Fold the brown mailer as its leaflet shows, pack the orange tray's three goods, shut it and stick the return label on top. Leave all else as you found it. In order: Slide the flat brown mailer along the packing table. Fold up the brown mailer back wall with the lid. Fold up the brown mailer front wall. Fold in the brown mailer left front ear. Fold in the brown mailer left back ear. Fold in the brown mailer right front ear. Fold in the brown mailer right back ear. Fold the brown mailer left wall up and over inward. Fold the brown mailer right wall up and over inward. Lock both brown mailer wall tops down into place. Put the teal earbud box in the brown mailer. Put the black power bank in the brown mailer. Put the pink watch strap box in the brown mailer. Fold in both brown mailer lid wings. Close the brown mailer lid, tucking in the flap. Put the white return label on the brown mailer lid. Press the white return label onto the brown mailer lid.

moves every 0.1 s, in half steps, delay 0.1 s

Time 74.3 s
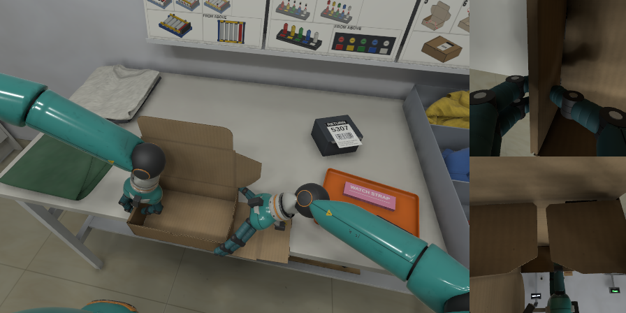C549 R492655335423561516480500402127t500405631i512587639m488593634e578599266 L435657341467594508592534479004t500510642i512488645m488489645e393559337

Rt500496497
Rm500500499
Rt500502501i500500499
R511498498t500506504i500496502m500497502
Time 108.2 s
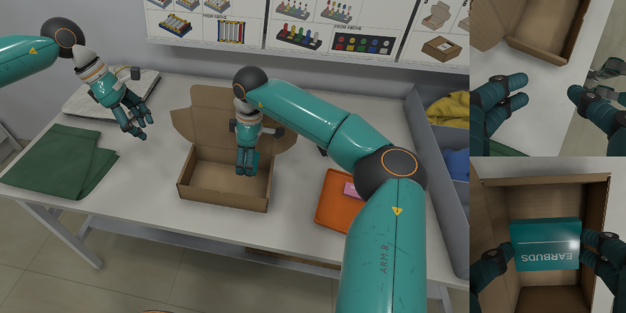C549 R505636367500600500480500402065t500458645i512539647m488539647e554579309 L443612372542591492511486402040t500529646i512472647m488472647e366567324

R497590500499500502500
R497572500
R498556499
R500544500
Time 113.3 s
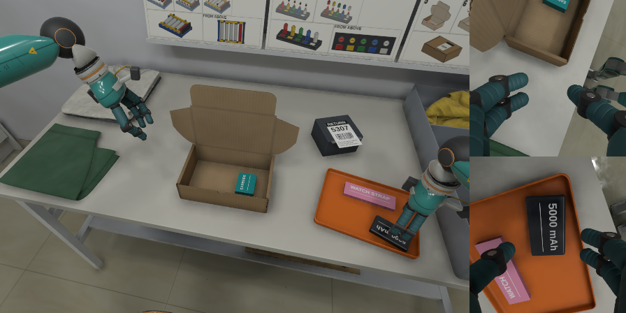C549 R599649329500600499438499421068t500457645i512541647m488542647e600578255 L443612372542591492511486402040t500529646i512472647m488472647e366567324

R505546506
R503536502
R499528502
R500518503
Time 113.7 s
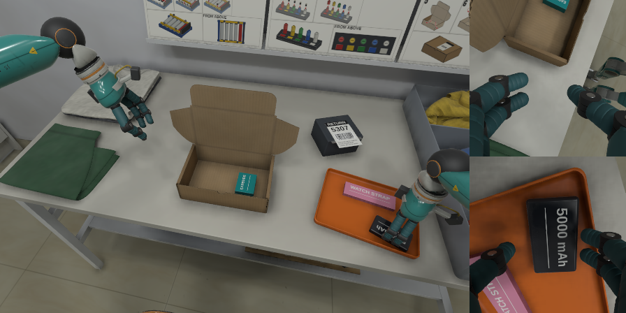C549 R600659331500600499438499422068t500457645i512541647m488542647e600582258 L443612372542591492511486402040t500529646i512472647m488472647e366567324

R505510506
R511504513
R516502519
R516504522
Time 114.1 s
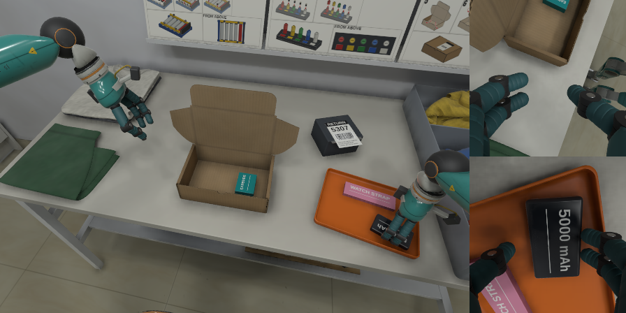C549 R601660333500600499438499422068t500457645i512542647m488543647e600583260 L443612372542591492511486402040t500529646i512472647m488472647e366567324

R513504517m500499500
R505502506
R498500496
R496502492
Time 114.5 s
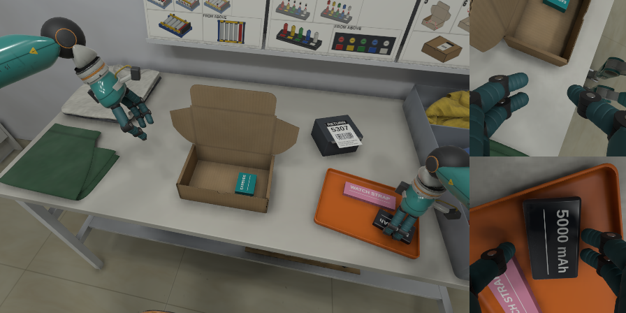C549 R603661336500600499438499422068t500457645i512542647m488542647e599585263 L443612372542591492511486402040t500529646i512472647m488472647e366567324

R496504495t500504500i500496500m500496500
R498506499t500505500i500495500m500495500
R500508500t500505500i500495500m500495500
Rt500505500i500495500m500495500
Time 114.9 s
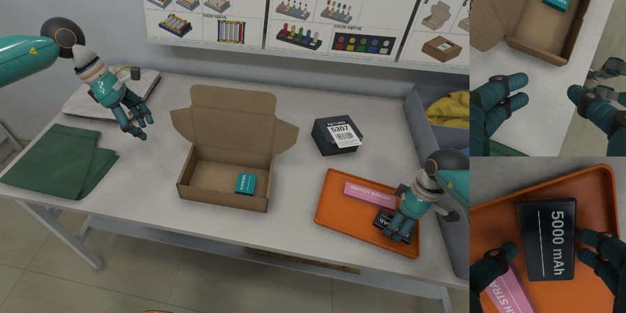C549 R603662335500600500438500422061t500461645i512538647m488538647e599585262 L443612372542591492511486402040t500529646i512472647m488472647e366567324

Rt500505500i500495500m500495500
Rt500505500i500495500m500495500
Rt500501500i500499500m500499500
Rt500505499i500496499m500497499
Rt500510498i500492499m500493499
Rt500514497i500489498m500489498
Ri500490498
Rt500514497i500489498m500489498
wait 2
R500480500
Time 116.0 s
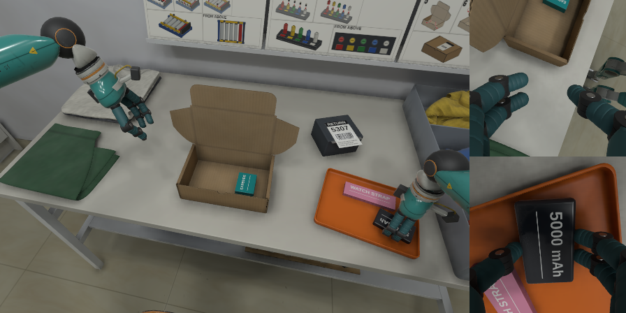C549 R603662335500600500438500422051t500466645i512534647m488534646e599585262 L443612372542591492511486402040t500529646i512472647m488472647e366567324

R500462500
R497448500
R489438505500498500500
R461422513500490500500
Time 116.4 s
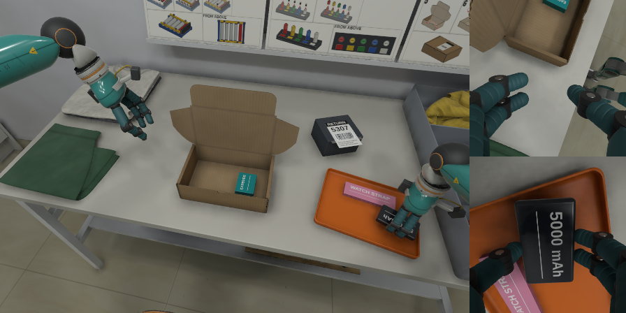C549 R602655335500600500438500422051t500466645i512534647m488534646e599583261 L443612372542591492511486402040t500529646i512472647m488472647e366567324

R426414523500482500500
R404432529500478500500e484474528 Le500500500
R396460530500478500500
R389478530499476502500
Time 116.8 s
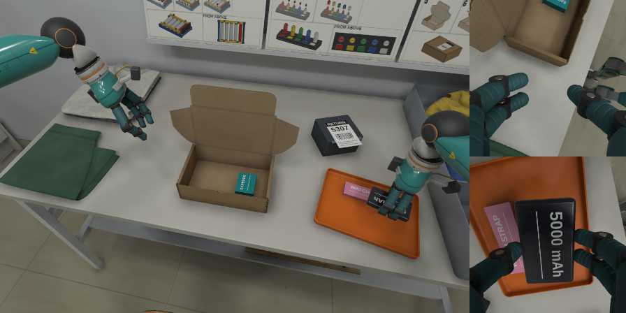C549 R588639339500600500447500415051t500466645i512534647m488534646e597577264 L443612372542591492511486402040t500529646i512472647m488472647e366567324

R384486529499474502500
R380490531500476500500
R376492533502478501500e460498565
R376494533500480503500e453494565
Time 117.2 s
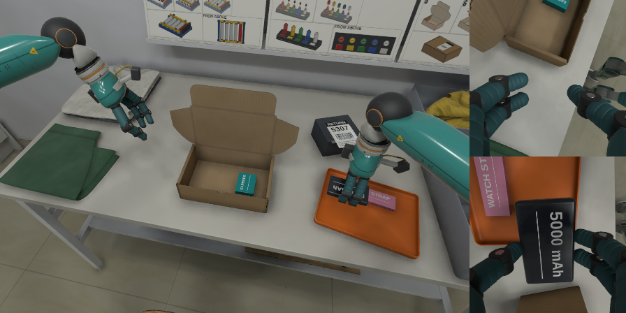C549 R563635345500600500464500407051t500466645i512534647m488534646e591577276 L443612372542591492511486402040t500529646i512472647m488472647e366567324

R379496533499484502500
R382494535502490501500
R386504533500494500500
R391500534502496501500
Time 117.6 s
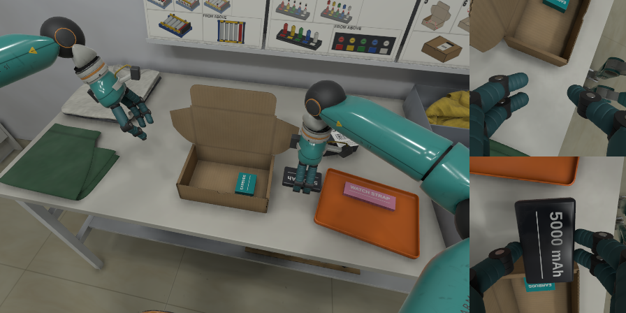C549 R536634353500600500476500403051t500466645i512534647m488534646e579577291 L443612372542591492511486402040t500529646i512472647m488472647e366567324

R391500534
R392502535500498500500
R393502538500496500500
R393506538
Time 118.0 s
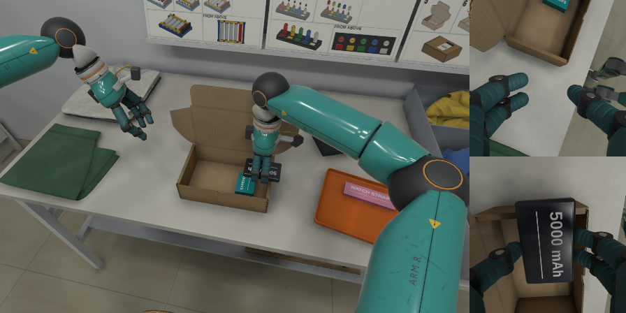C549 R512634361500600500478500402051t500466645i512534647m488534646e562578305 L443612372542591492511486402040t500529646i512472647m488472647e366567324

R394506539
R397508539
R404508536
R442504522
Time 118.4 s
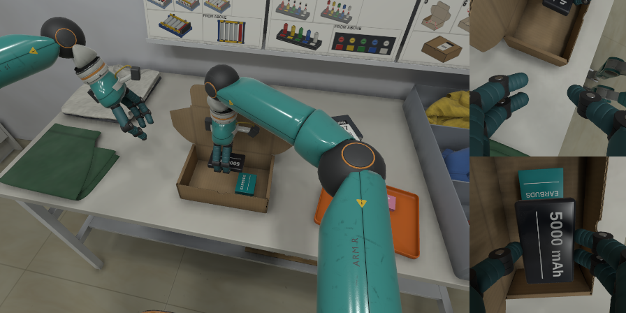C549 R488636369500600499479499402051t500466645i512534647m488534646e538580314 L443612372542591492511486402040t500529646i512472647m488472647e366567324

hold
R502500501
hold
R500506500
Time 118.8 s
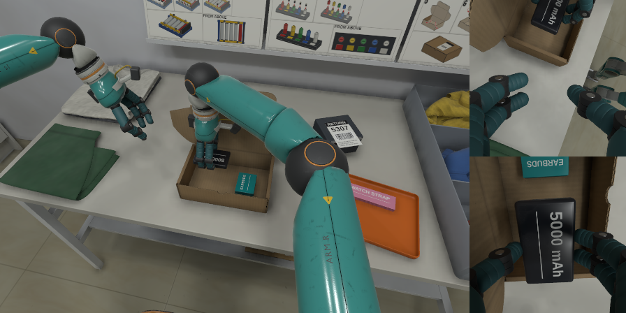C549 R481637372500600500479500402051t500466645i512534647m488534646e529581315 L443612372542591492511486402040t500529646i512472647m488472647e366567324

R498542499500498500500
R498580499
R498586499500498500500
R498574499
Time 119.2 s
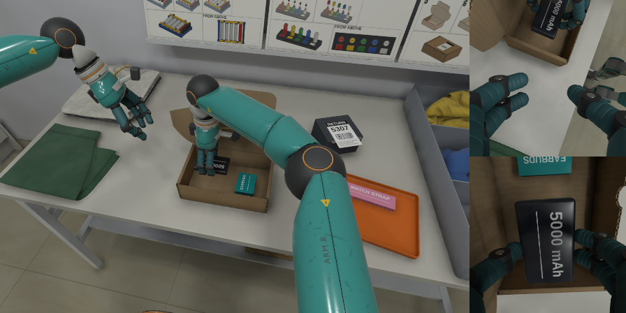C549 R480646372500600500480500402051t500466645i512534647m488534646e529586315 L443612372542591492511486402040t500529646i512472647m488472647e366567324

R501558498
R501544498
R500530500
R500522500
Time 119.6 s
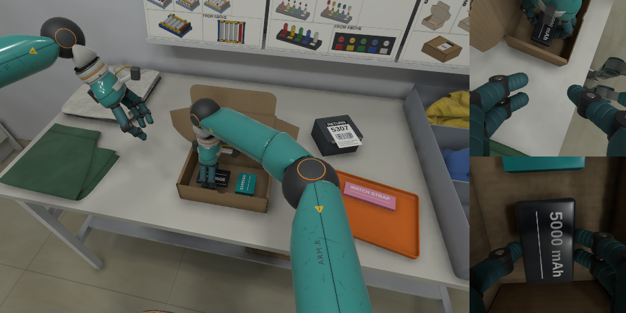C549 R480659372500600500480500402051t500466645i512534647m488534646e529593316 L443612372542591492511486402040t500529646i512472647m488472647e366567324

R500510500
R500502500
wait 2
Rt500507499i500494499m500495499
Rt500499500i500499500m500499500
Rt500498500i500502500m500502500
Rt500498500i500503500m500503500
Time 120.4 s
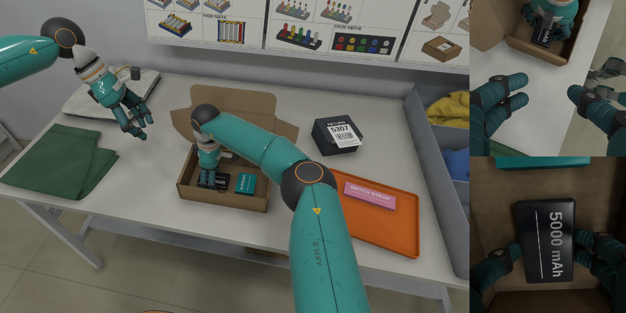C549 R480662372500600500480500402054t500464645i512535647m488535646e529595316 L443612372542591492511486402040t500529646i512472647m488472647e366567324

Rt500497500i500504500m500504500
Rt500496500i500504500m500504500
hold
hold
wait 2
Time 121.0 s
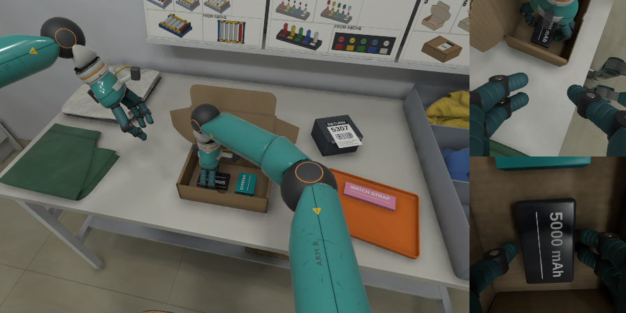C549 R480662372500600500480500402063t500460645i512539646m488539646e529595316 L443612372542591492511486402040t500529646i512472647m488472647e366567324

hold
R500498500
R500474500
R500430500
R500400497
R498390496
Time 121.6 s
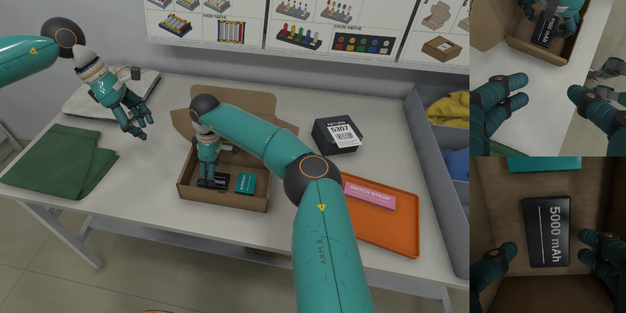C549 R480652372500600500480500402063t500459645i512539646m488539646e530591316 L443612372542591492511486402040t500529646i512472647m488472647e366567324

R506408495
R518446489
R546476481t500503500i500498500m500498500e551476491
R578486471500500500500t500506500i500495500m500495500
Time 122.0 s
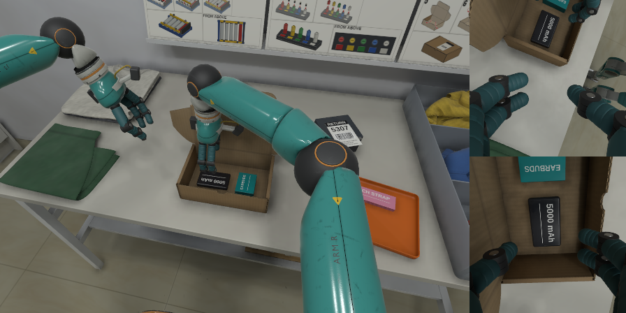C549 R483636370500600500481500402063t500460645i512539646m488539646e533581315 L443612372542591492511486402040t500529646i512472647m488472647e366567324

R606490461t500502500i500498500m500498500
R626492453t500499500
R636492453498502499500t500499500
R637494454
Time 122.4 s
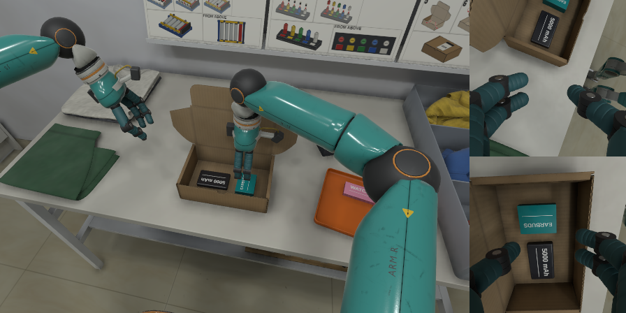C549 R508634361500600501480501402058t500462645i512537646m488537646e556577307 L443612372542591492511486402040t500529646i512472647m488472647e365567324

R637498459497502500500i500499500m500499500
R633498464
R629500473498504499500
R623506481498506499500
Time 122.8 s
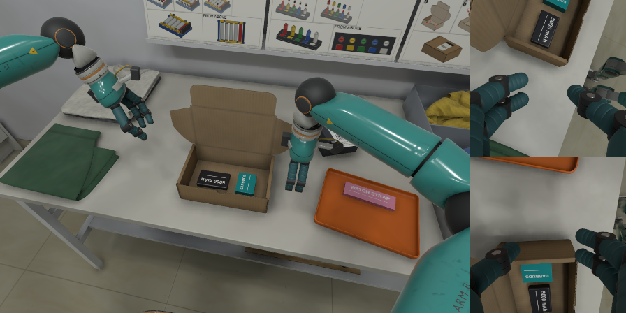C549 R538633352500600500479500402057t500462645i512536646m488536646e579577292 L443612372542591492511486402040t500529646i512472647m488472647e365567324

R618512492500508500500e541500451
R618518502500510500500e529502464
R619524510498512499500
R620532519500514497500
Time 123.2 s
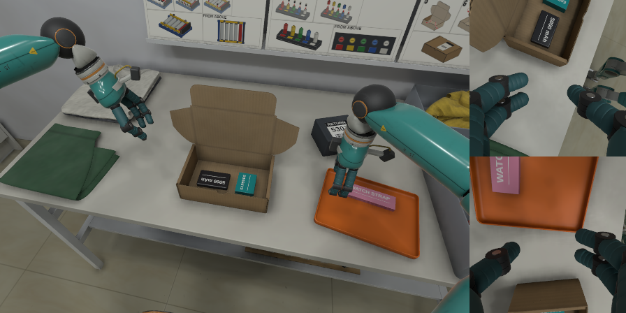C549 R564636351499600500472500404057t500462645i512536647m488536646e588577280 L443612372542591492511486402040t500529646i512472647m488472647e365567324

R620534526501516498500
R620538529500518500500
R592532523501514498500
R543516512
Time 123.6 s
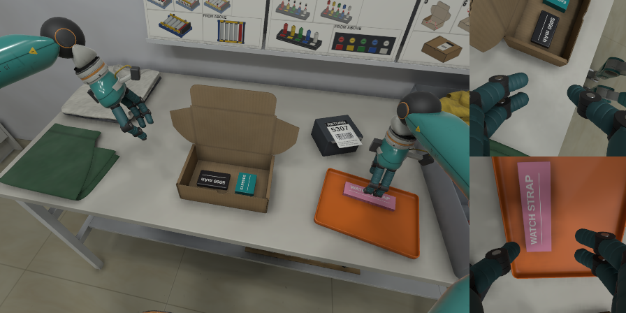C549 R590644356499600500460499408057t500462645i512536647m488536646e589582281 L443612372542591492511486402040t500529646i512472647m488472647e365567324

hold
hold
hold
R498530496498500499500i500501500m500501500
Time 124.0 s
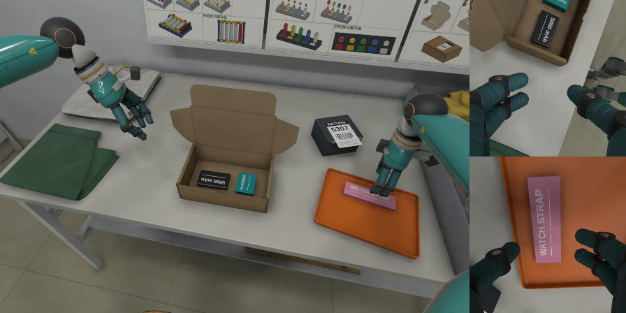C549 R593645357500600501459501409057t500462645i512536647m488536646e588584282 L443612372542591492511486402040t500529646i512472647m488472647e365567324

R496560492t500499500
R494564491
R498550493500498500500i500501500
R498540496
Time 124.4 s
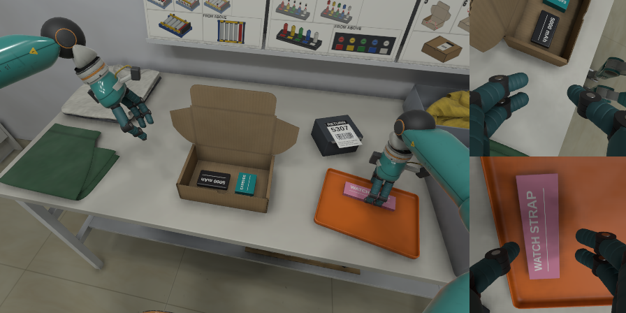C549 R592656356500600500459500409058t500462645i512537646m488537646e589588282 L443612372542591492511486402040t500529646i512472647m488472647e366567324

R498532499
R500520500
R501510498
R496504495
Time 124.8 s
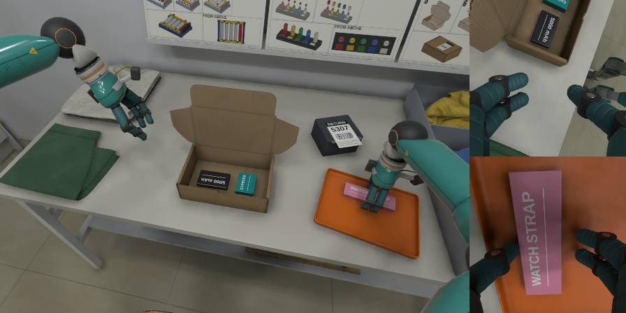C549 R592662356500600500460500408059t500461645i512537646m488537646e589591282 L443612372542591492511486402040t500529646i512472647m488472647e366567324

R496502492
R497500490
R497498490
R500498497
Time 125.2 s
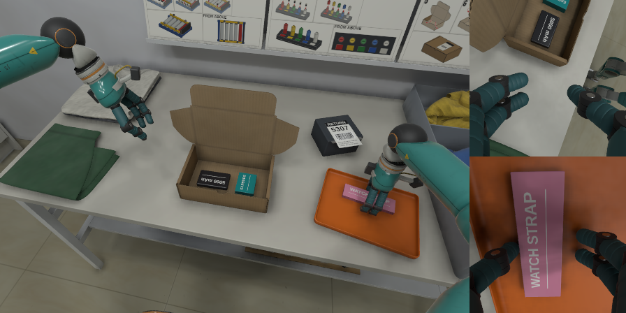C549 R592662354500600500460500408059t500461645i512537646m488537646e590591280 L443612372542591492511486402040t500529646i512472647m488472647e366567324

R501500506
R501500508
R502500507
hold
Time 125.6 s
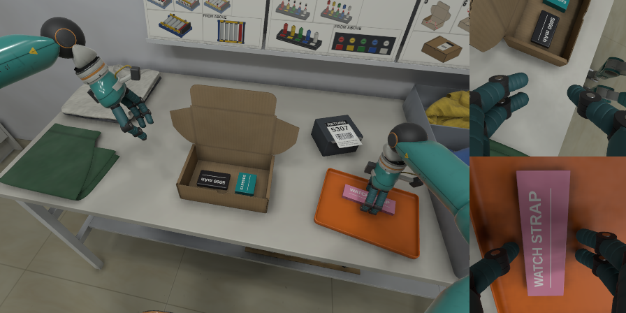C549 R592662355500600500460500408059t500461645i512537646m488537646e590591281 L443612372542591492511486402040t500529646i512472647m488472647e366567324

hold
Rt500504500i500496500m500496500
Rt500505500i500495500m500495500
Rt500505500i500495500m500495500
Rt500505500i500495500m500495500
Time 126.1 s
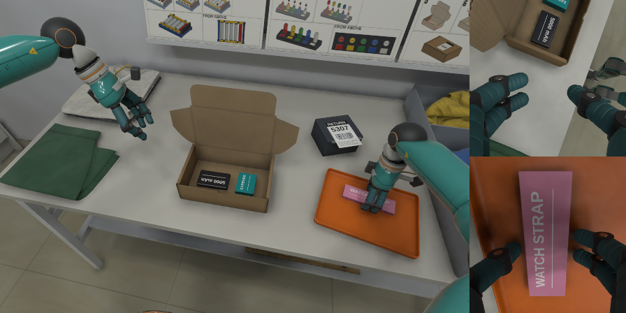C549 R592662355500600500460500408052t500465645i512534647m488533646e590591281 L443612372542591492511486402040t500529646i512472647m488472647e366567324

Rt500505500i500495500m500495500
Rt500505500i500495500m500495500
Rt500505500i500495500m500495500
Rt500501500i500499500m500499500
Rt500505499i500496499m500497499
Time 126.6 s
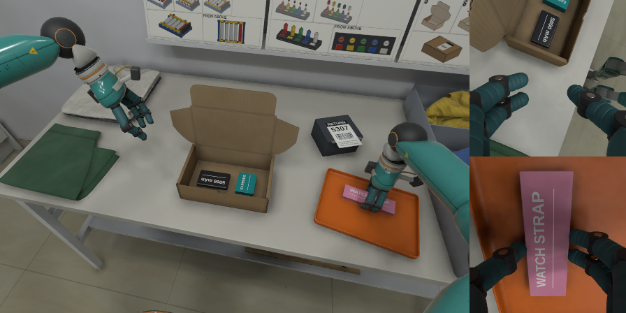C549 R592662355500600500460500408042t500470646i512529647m488528646e590591281 L443612372542591492511486402040t500529646i512472647m488472647e366567324

Rt500510497i500492498m500493498
Rt500514496i500490497m500490497
Rm500491498
Rt500513497i500489498m500490498
Ri500490498
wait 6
R500482503
R499460502
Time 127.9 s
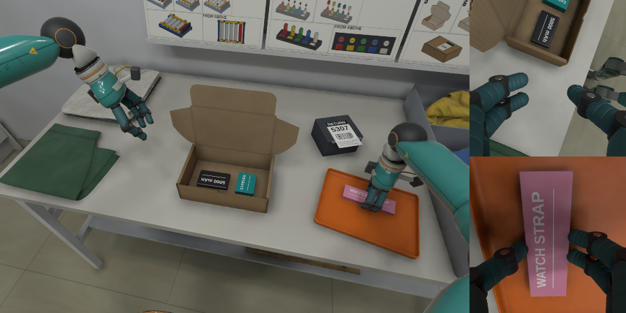C549 R592662355500600500460500408040t500471645i512528646m488527646e590591281 L443612372542591492511486402040t500529646i512472647m488472647e366567324

R497446500
R490438500e498468499
R454422501500496500500e496456499
R418416500500492500500
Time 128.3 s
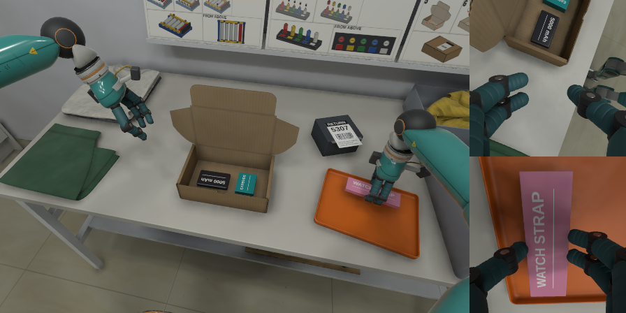C549 R591651355500600500460500408040t500471645i512528646m488527646e590586280 L443612372542591492511486402040t500529646i512472647m488472647e366567324

R396434496500490500500
R389460493500488500500
R379478489499486502500
R375486488499484502500
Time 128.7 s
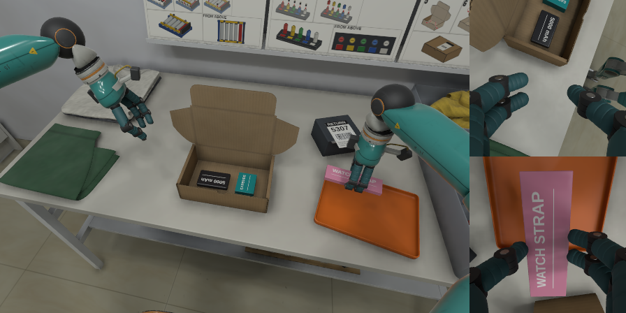C549 R570637354501600500467501406040t500471645i512528646m488527646e588578281 L443612372542591492511486402040t500529646i512472647m488472647e366567324

R371490490499486502500
R374494497499488502500e461492543
R378498507499492502500e451494551
R384500519500496500500e437498558
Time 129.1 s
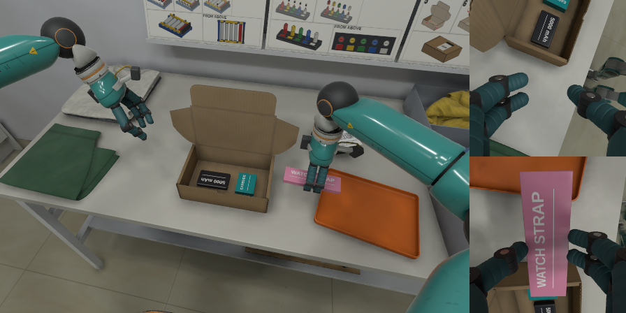C549 R542635352501600500477500403040t500471645i512528646m488527646e582577289 L443612372542591492511486402040t500529646i512472647m488472647e366567324

R386500528
R390502531500498503500
R392506535
R392506542
